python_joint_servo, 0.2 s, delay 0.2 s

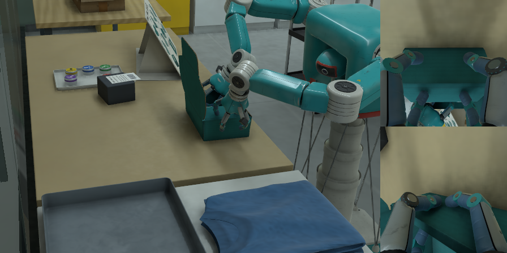R joints 101 30 -105 99 -122 75 150, 545 -103 834, 60 -22 -77, -45 69 -56, 15, tips 0 -13 120, 12 0 119, 0 16 118, -16 0 119. L joints 73 51 -61 87 -79 72 92, 527 147 878, 1 -46 -89, 71 63 -32, 74, tips 0 45 123, 45 0 123, 0 -43 122, -44 0 123. Torso joints 357. Base. Camera 1047 1610 1629, -23 -86 -45, -97 25 2
right.servo_j([1.771, 0.530, -1.828, 1.721, -2.133, 1.308, 2.622])
right.gripper.move(0.015)
right.move_thumb(0.000, -0.013, 0.120)
right.move_index(0.012, 0.000, 0.119)
right.move_middle(0.000, 0.016, 0.118)
right.move_ring(-0.016, 0.000, 0.119)
left.servo_j([1.280, 0.895, -1.062, 1.521, -1.370, 1.260, 1.609])
left.gripper.move(0.074)
left.move_thumb(0.000, 0.045, 0.123)
left.move_index(0.045, 0.000, 0.123)
left.move_middle(0.000, -0.043, 0.122)
left.move_ring(-0.044, 0.000, 0.123)
torso.move(0.357)
base.move(0.000, 0.000, 0.000)

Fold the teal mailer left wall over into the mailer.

right.servo_j([1.758, 0.514, -1.840, 1.710, -2.151, 1.310, 2.644])
right.gripper.move(0.000)
right.move_thumb(0.000, -0.011, 0.119)
right.move_index(0.007, 0.000, 0.117)
right.move_middle(0.000, 0.013, 0.118)
right.move_ring(-0.013, 0.000, 0.118)
left.servo_j([1.334, 0.860, -1.106, 1.513, -1.420, 1.301, 1.671])
left.gripper.move(0.078)
left.move_middle(0.000, -0.047, 0.123)
left.move_ring(-0.045, 0.000, 0.123)
